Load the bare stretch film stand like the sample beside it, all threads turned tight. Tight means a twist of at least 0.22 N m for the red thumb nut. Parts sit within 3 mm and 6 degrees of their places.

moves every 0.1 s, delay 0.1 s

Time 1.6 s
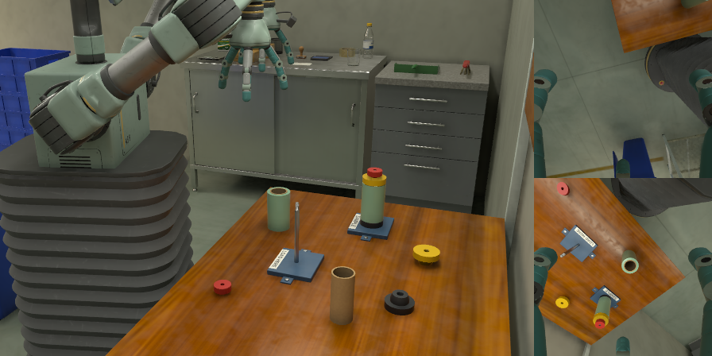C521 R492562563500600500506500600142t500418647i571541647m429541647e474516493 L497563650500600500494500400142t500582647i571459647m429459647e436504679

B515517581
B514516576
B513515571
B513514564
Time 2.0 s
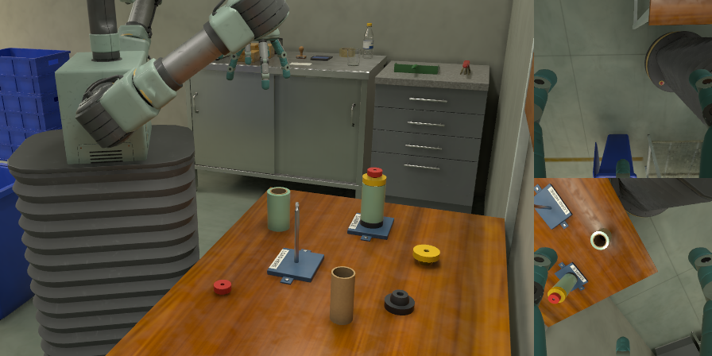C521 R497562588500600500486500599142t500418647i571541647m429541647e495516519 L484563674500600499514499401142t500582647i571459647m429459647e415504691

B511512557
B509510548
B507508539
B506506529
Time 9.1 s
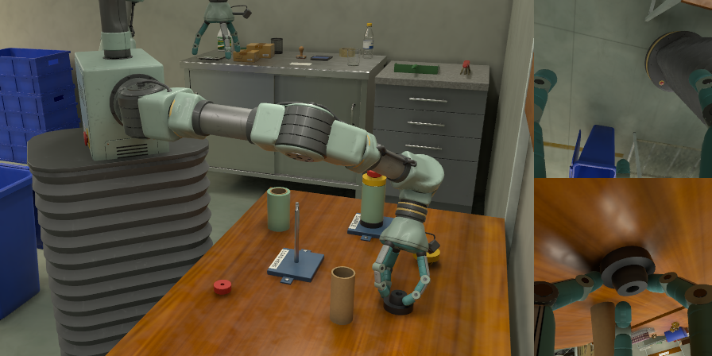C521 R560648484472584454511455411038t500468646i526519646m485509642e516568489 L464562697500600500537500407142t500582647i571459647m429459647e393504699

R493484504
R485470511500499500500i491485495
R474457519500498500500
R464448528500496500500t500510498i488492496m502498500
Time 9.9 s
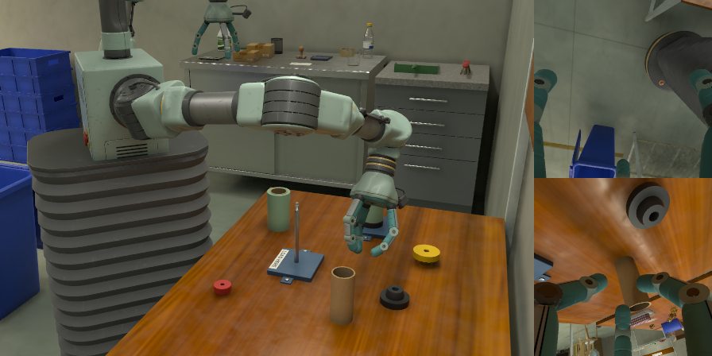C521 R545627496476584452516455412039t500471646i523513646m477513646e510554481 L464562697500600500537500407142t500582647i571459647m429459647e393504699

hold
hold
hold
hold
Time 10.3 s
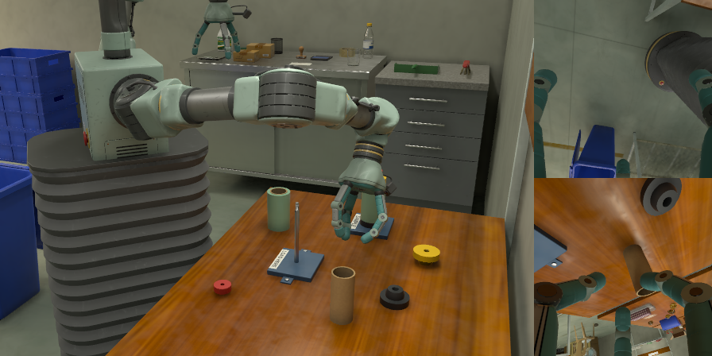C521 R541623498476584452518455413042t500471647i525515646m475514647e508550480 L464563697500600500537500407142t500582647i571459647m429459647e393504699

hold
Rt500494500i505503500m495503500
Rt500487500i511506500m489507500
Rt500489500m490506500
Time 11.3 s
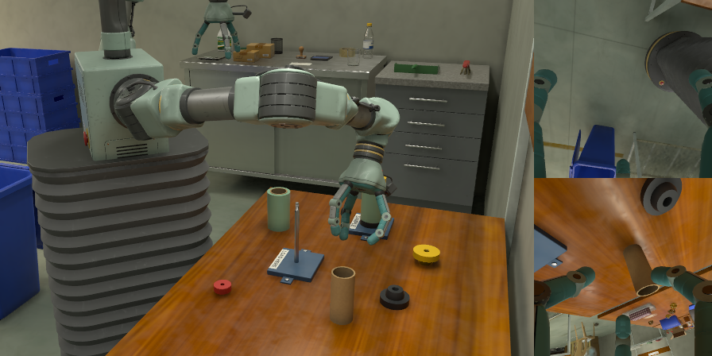C521 R541623498475584452518455413067t500458647i536521646m464521647e508550480 L464563697500600500537500407142t500582647i571459647m429459647e393504699

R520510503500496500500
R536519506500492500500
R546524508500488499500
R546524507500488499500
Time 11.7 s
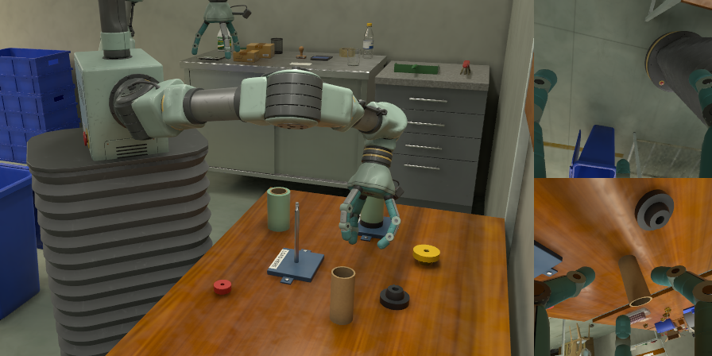C521 R549627499478584451522455414067t500458647i536521646m464521647e511552483 L464562697500600500537500407142t500582647i571459647m429459647e393504699

R538520506500490499500
R524512503
hold
hold
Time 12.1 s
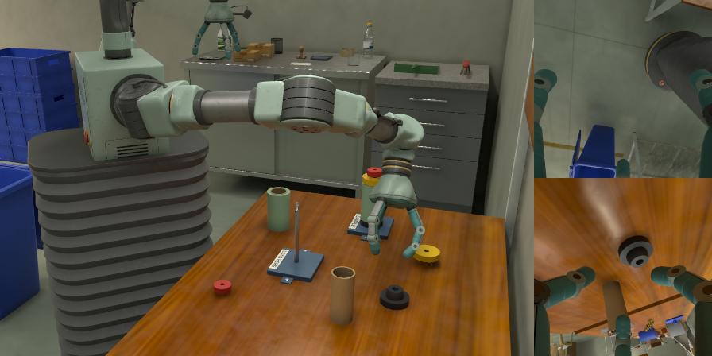C521 R561633501483584448531455416067t500458647i536521646m464521647e517556493 L464563698500600500537500407142t500582647i571459647m429459647e393504699

hold
hold
hold
R497500489
R495502478
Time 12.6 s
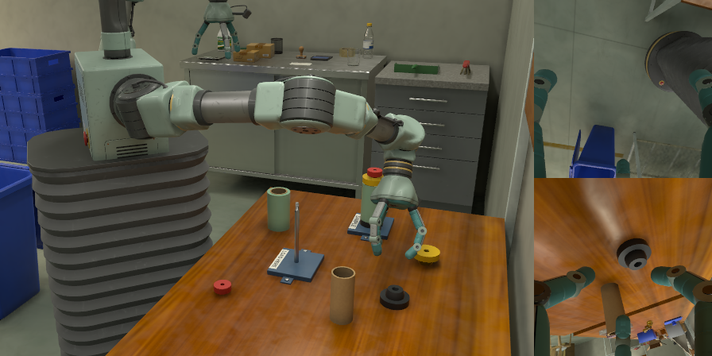C521 R561633501484584449531455416067t500458647i536521646m464521647e517557493 L464562697500600500537500407142t500582647i571459647m429459647e393504699

R493509465
R492518460
R493529467
R496535478500499500500
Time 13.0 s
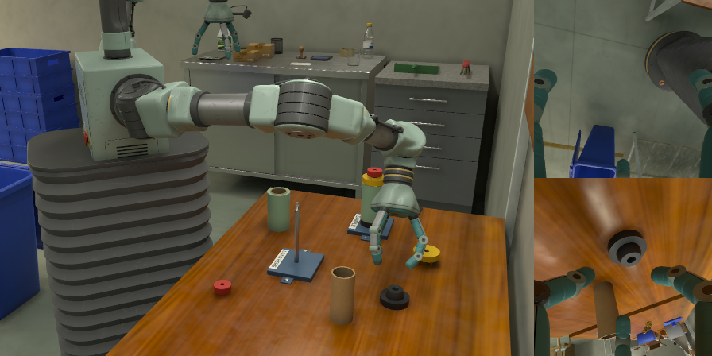C521 R560635494484584449531455416067t500458647i536521646m464521647e515558488 L464563698500600500537500407142t500582647i571459647m429459647e393504699

R498532490
R499523496
R498513499
R498506500t500505500i496498500m504498500
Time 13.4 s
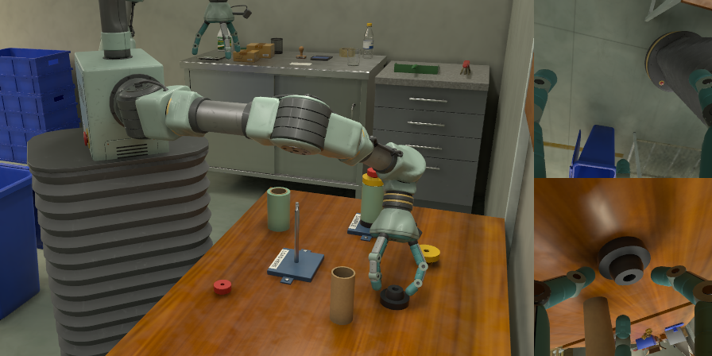C521 R559646487484584448532455416067t500458647i536521646m464521647e514564486 L464562697500600500537500407142t500582647i571459647m429459647e393504699

Rt500512500i490494500m510494500
R499501499t500505500i496498500m504497500
Rt500504499i495497499m506497499
Rt500506497i491494497m508495497
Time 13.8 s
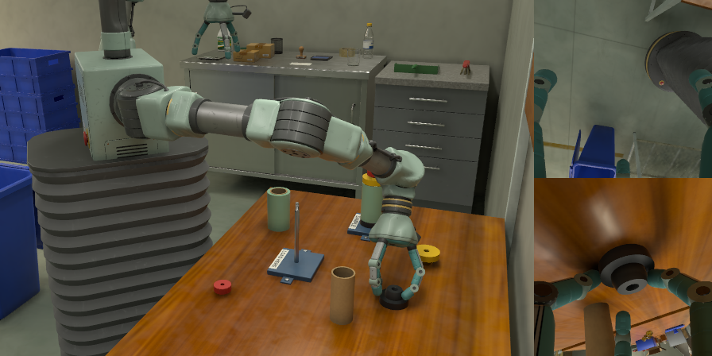C521 R559648487484584448532455417054t500466647i531518647m469518647e514565486 L464562697500600500537500407142t500582647i571459647m429459647e393504699

R499499500t500510496i487491495m512493495
Rt500509497
Rt500511497i489489496m507496498
Ri490488497
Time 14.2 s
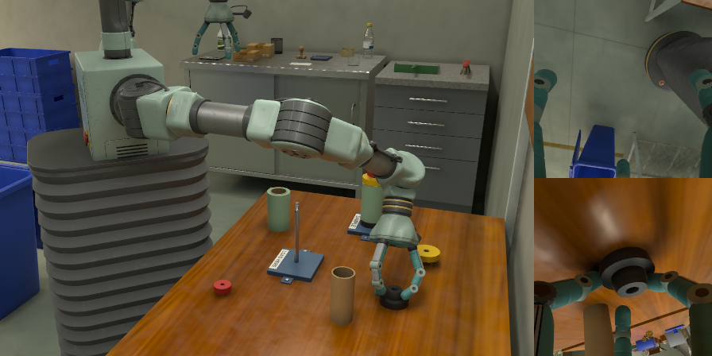C521 R559649487484584448532455417044t500467646i527519646m479512643e514565486 L464563697500600500537500407142t500582647i571459647m429459647e393504699

Ri491487496
hold
R498493501
R496483502i491486495
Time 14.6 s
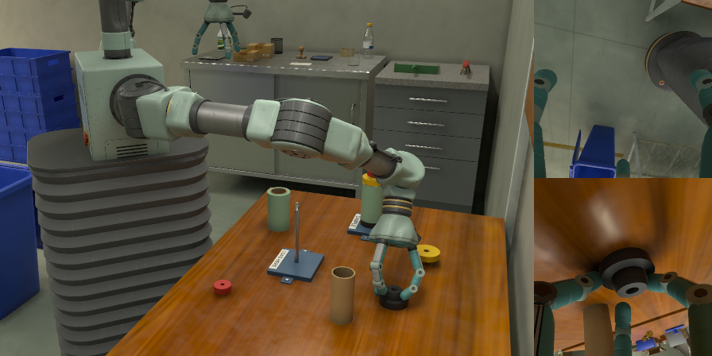C521 R559649487484584448532455417039t500468646i526519646m484509642e514565486 L464562697500600500537500407142t500582647i571459647m429459647e393504699

R490468507
R480454513500501500500t500511497i492485496
R470445521e488475486
R462440527500502500500e486472486
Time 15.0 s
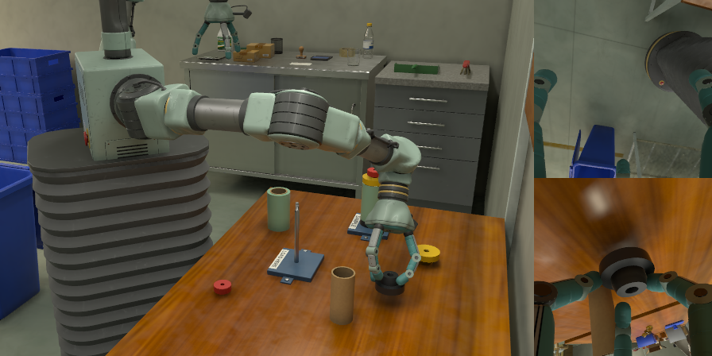C521 R556639489484584449531455416040t500467646i527518646m484509642e513561484 L464562697500600500537500407142t500582647i571459647m429459647e393504699

R456441531e486472488
R452442534499503500500e489470494
R449445535
R447447537499503501500
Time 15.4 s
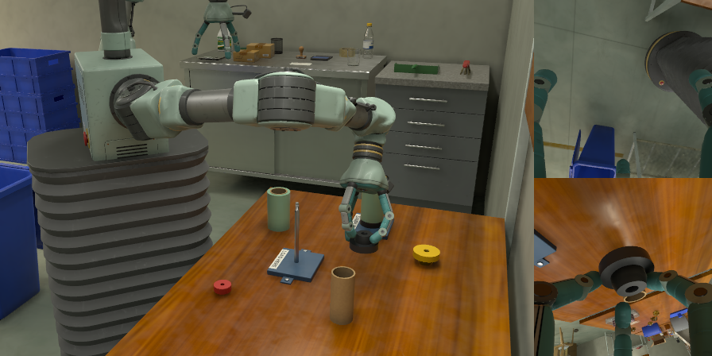C521 R544623498484584449530455416040t500467646i527518646m484509642e508551479 L464562697500600500537500407142t500582647i571459647m429459647e393504699

R447451537500503501500
R448456536i491485495
R454466531
R463478525
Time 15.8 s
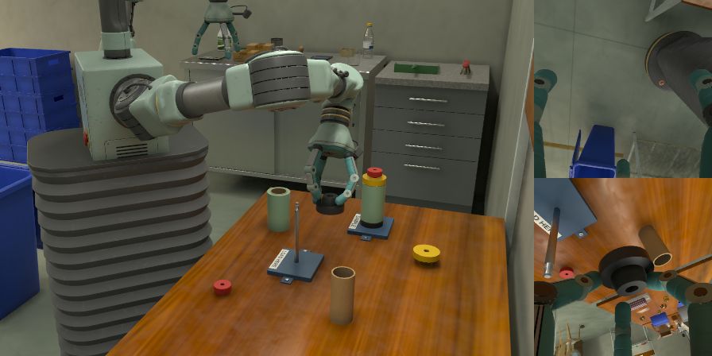C521 R526606510482584449528455415040t500467646i528518646m484509642e505543479 L464563697500600500537500407142t500582647i571459647m429459647e393504699

R475488517
R486495509
R493498503500501501500
hold
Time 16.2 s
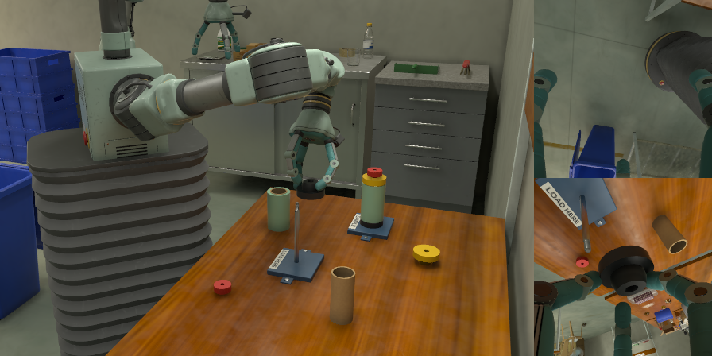C521 R519602516482584449528455415040t500467646i528517646m484509642e505540481 L464563698500600500537500407142t500582647i571459647m429459647e393504699

hold
hold
R493500506i492485495
R488502513
R482508519501500500500
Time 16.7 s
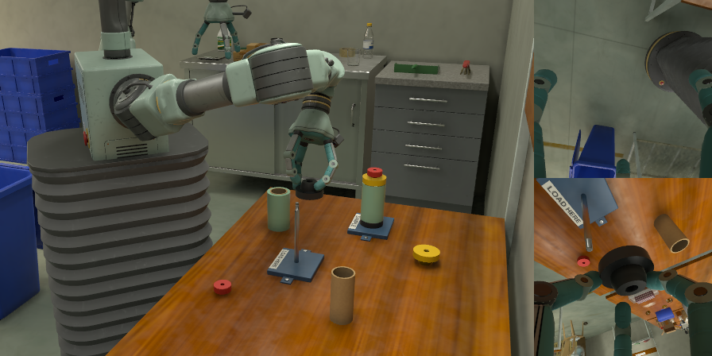C521 R518602516481584449527455415040t500467646i528517646m484509642e505540481 L464563697500600500537500407142t500582647i571459647m429459647e393504699

R481515519
R486519514
R491520507
R496522502
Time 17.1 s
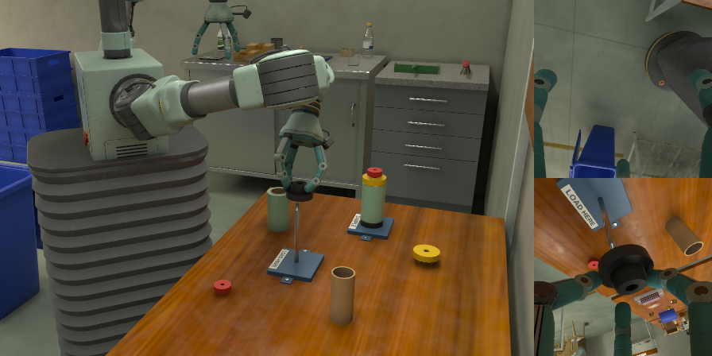C521 R513605521481584450527455415041t500467646i530516646m484509642e509544484 L464563698500600500537500407142t500582647i571459647m429459647e393504699

R498525500
R499532500
R499538500
R499542500
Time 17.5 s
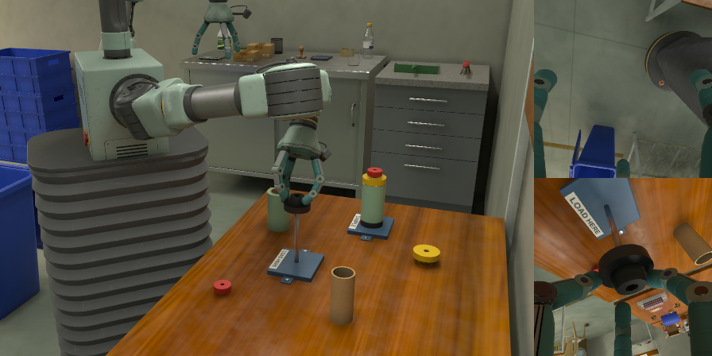C521 R512614523481584450527456415041t500467646i530516646m484509642e511549485 L464563697500600500537500407142t500582647i571459647m429459647e393504699

R499544500
R499545500
R499545500
R499543500
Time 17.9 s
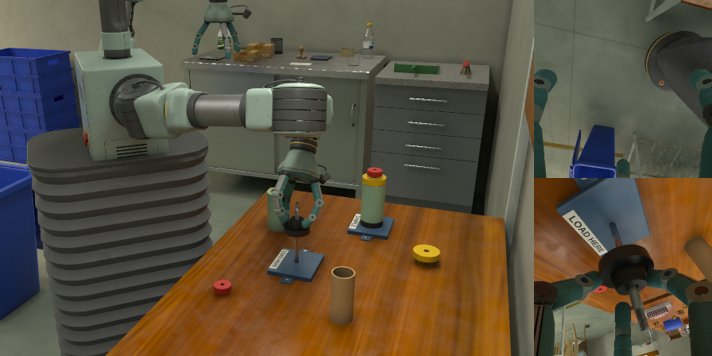C521 R512626523480584450527455415041t500467646i530517646m484509642e514558486 L464562697500600500537500407142t500582647i571459647m429459647e393504699

R499540500
R499531500
R499521500
R499511500
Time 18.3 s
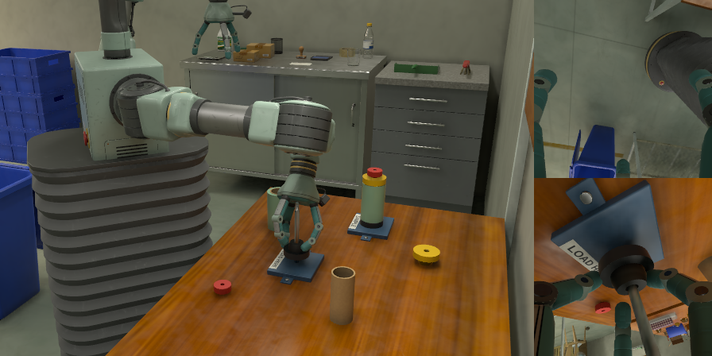C521 R512640523480584450527455415041t500467646i530517646m484509642e515566487 L464563697500600500537500407142t500582647i571459647m429459647e393504699

R499505500t500508498i491491497
R499502500t500503499i497496499
R499501500t500499500i501500500m499500500
Rt500498500i502500500m498501500
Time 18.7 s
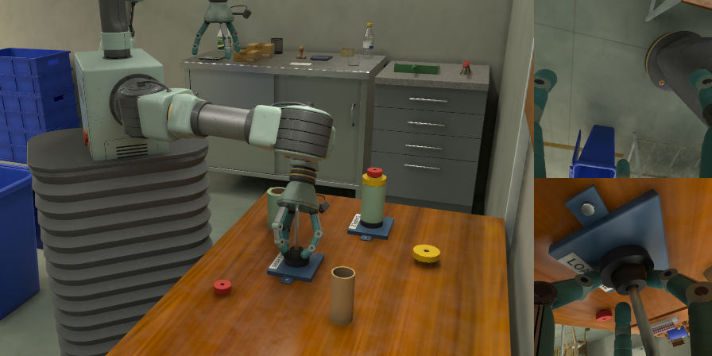C521 R512645523481584450527456415041t500467646i529517646m484509642e515568488 L464563698500600500537500407142t500582647i571459647m429459647e393504699

Rt500497500i503501500m497502500
Rt500496500i504501500m496503501
Rt500494500i506503500m487508503
Rt500496500i503502500m486508504
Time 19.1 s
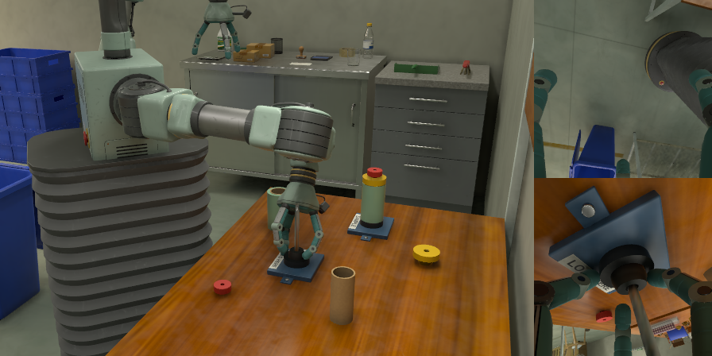C521 R512645523481584450527456415047t500464646i532518647m482510642e515568488 L464563698500600500537500407142t500582647i571459647m429459647e393504699

Rm488507503
R499496499t500495501i502501500m491505502
R499487499t500494501i502501500m494503501
R499474500
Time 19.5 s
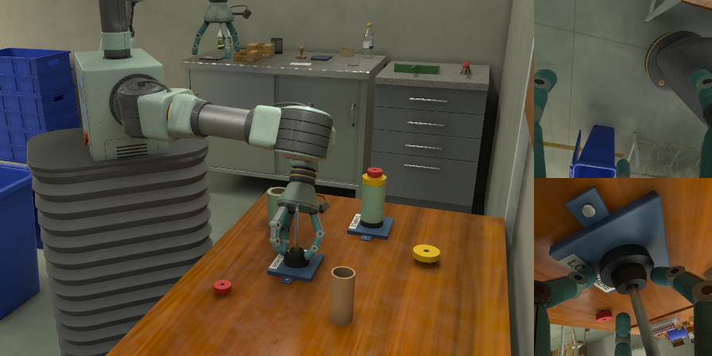C521 R512645523481584450527456415064t500460646i536520647m467519646e515568488 L464563698500600500537500407142t500582647i571459647m429459647e393504699

R499458504502500499500t500498500m498501500
R498447510504500498500t500501500
R497446523509501496500
R495452537513501494500
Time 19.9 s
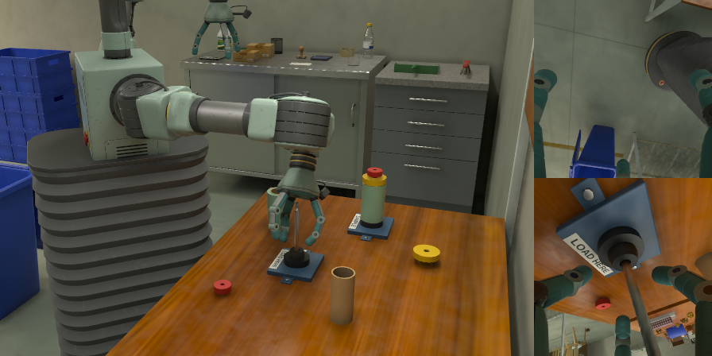C521 R512635524481585452527457414070t500455647i537521647m463521647e514562486 L464563698500600500537500407142t500582647i571459647m429459647e393504699

R494463552519501492500
R493474564523500491500
R492483571525499490500
R492489573525499491500
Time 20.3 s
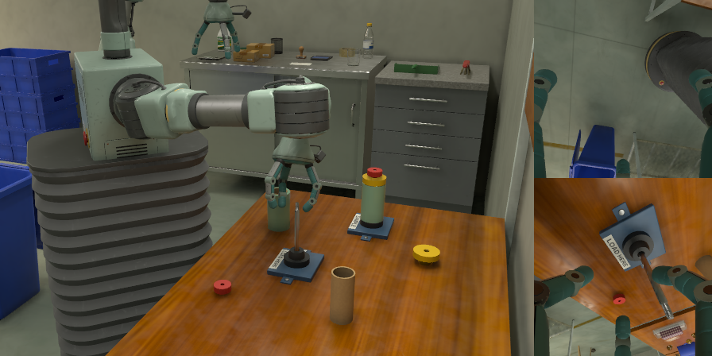C521 R511623536487593464524468408070t500456647i537521647m463521647e515557488 L464562697500600500537500407142t500582647i571459647m429459647e393504699

R492492572523499492500
R492495566519498494500
R493497554514498496500
R495498539509499497500
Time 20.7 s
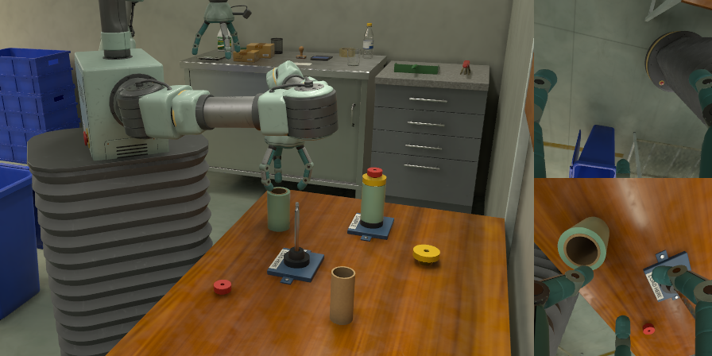C521 R509619562498600492523493403070t500456647i537521647m463521647e520561497 L464563698500600500537500407142t500582647i571459647m429459647e393504699

R497498522
hold
hold
hold
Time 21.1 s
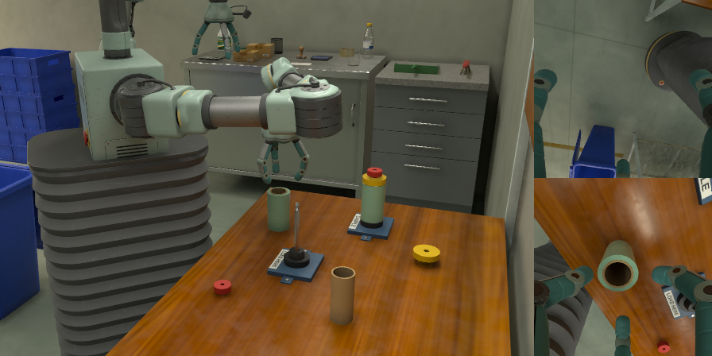C521 R508619572500600499524499403070t500456647i537521647m463521647e523562504 L464563698500600500537500407142t500582647i571459647m429459647e393504699

hold
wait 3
R500499498
hold
hold
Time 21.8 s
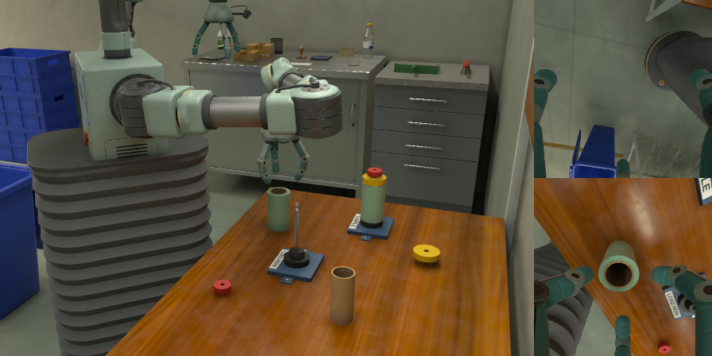C521 R508619573500600500524500403070t500456647i537521647m463521647e523562504 L464563698500600500537500407142t500582647i571459647m429459647e393504699

hold
R497510501
R496521503
R495533503
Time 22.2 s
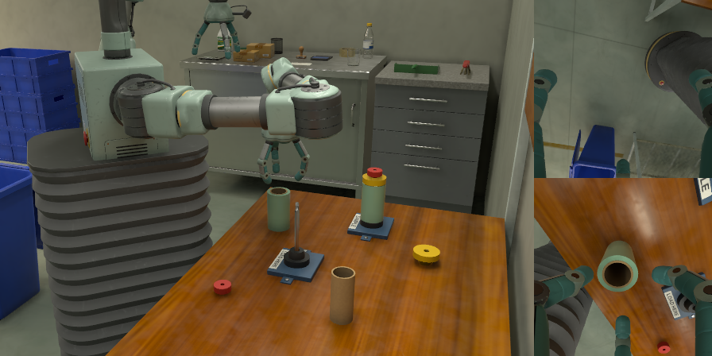C521 R508619572500600500524500403070t500456647i537521647m463521647e523562504 L464563698500600500537500407142t500582647i571459647m429459647e393504699

R497537502
R498533501
R499526499t500505500i496498500m504498500
R499515499501499500500t500513500i490494500m510494500
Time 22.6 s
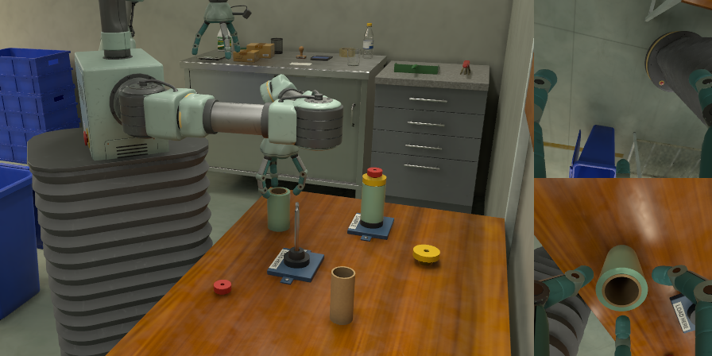C521 R507630573500600499524499403070t500456647i537521647m463521647e523569505 L464563698500600500537500407142t500582647i571459647m429459647e393504699

Rt500513500i490494500m510494500
R499502499t500502499i498499500m502499500
Rt500503498i496498498m505497498
Rt500508497i489494496m511493496
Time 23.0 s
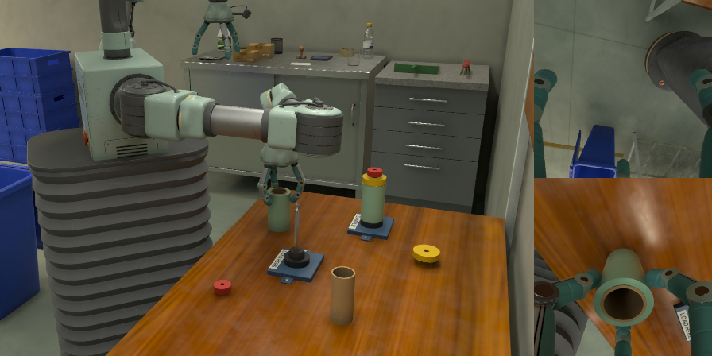C521 R507634573500600500525500403055t500465647i531518647m469518647e523572505 L464563698500600500537500407142t500582647i571459647m429459647e393504699

Rt500513496i484491494m516490494
Ri485492495
hold
Rm514491495
Ri486491495
R499493499
R499483498
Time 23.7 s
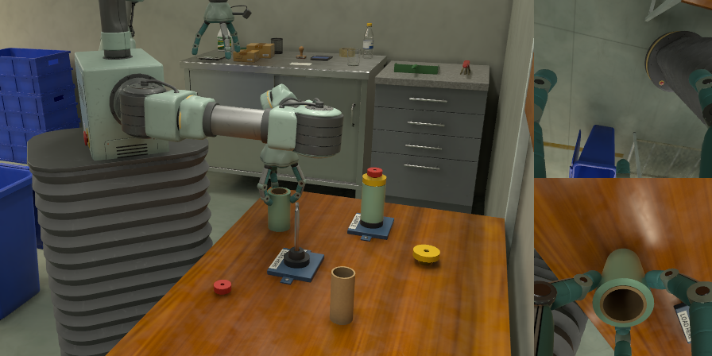C521 R507635573500600500525500403052t500466646i530517646m470517646e523572505 L464563698500600500537500407142t500582647i571459647m429459647e393504699

R500467494
R501450488500499500500
R503438477500498500500
R505433466500496500500
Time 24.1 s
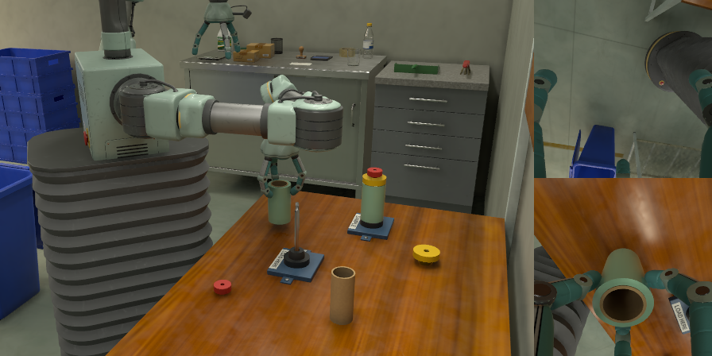C521 R508627572500600500525500403052t500466646i530517646m470517646e523567503 L464563698500600500537500407142t500582647i571459647m429459647e393504699

R507436453500494500500
R508442443500493500500
R509450435500492500500
R510457430500492501500
